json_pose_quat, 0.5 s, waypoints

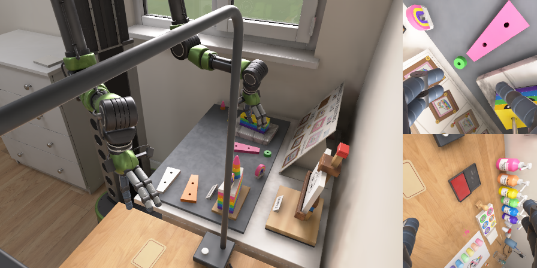R 565 -386 256, 62 -19 -76, 77 -1 64, 126, tips 0 -75 146, 12 74 147, -12 74 147. L 513 259 149, 32 1 -95, -85 43 -28, 65, tips 0 41 145, 12 -41 147, -12 -41 146. Base. Camera 1005 -658 835, -53 61 -59, 76 65 0
{"right": {"position": [0.565, -0.386, 0.256], "rotation": [0.299, 0.689, 0.636, 0.177], "gripper": 0.126, "thumb": [0.000, -0.075, 0.146], "index": [0.012, 0.074, 0.147], "middle": [-0.012, 0.074, 0.147]}, "left": {"position": [0.513, 0.259, 0.149], "rotation": [0.139, -0.525, 0.835, -0.083], "gripper": 0.065, "thumb": [0.000, 0.041, 0.145], "index": [0.012, -0.041, 0.147], "middle": [-0.012, -0.041, 0.146]}, "base": [0.000, 0.000, 0.000]}

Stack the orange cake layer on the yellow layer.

{"left": {"position": [0.489, 0.196, 0.116], "rotation": [0.009, -0.042, 0.999, -0.016], "thumb": [0.000, 0.042, 0.145]}}
